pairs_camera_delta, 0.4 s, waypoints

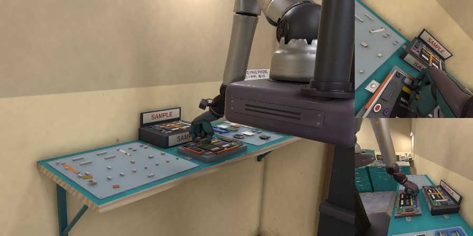R 85 95 1151, -2 98 22, -67 -17 72, 4, tips 17 33 106, 18 61 107, 7 44 74, -10 40 67, -21 39 60. Base. Camera 355, 3 -98 -21

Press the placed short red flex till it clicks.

position x=+0 y=+14 z=+2 rotation rx=-0.1 ry=+3.9 rz=+0.8 grip=+1 thumb thumb_x=+0 thumb_y=+0 thumb_z=+0 index index_x=-1 index_y=+0 index_z=+1 middle middle_x=-1 middle_y=+0 middle_z=+0 ring ring_x=+0 ring_y=+0 ring_z=+0 little little_x=+0 little_y=+0 little_z=+0 | base forward=+0 left=+0 turn_left=+0.0
